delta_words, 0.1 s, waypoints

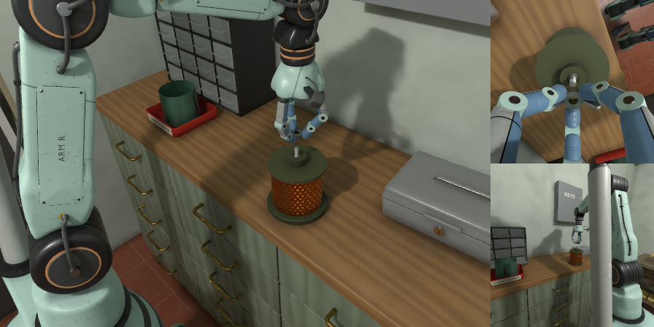R 66 440 654, -1 100 0, -96 0 26, 18, tips 0 -16 146, 15 8 146, -16 9 146. Base. Camera 638, -5 62 79, 100 8 0

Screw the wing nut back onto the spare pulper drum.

R left 1 down 3 away 2 tipaway 0 close 14t500507496i489494494m510495495 B500500500
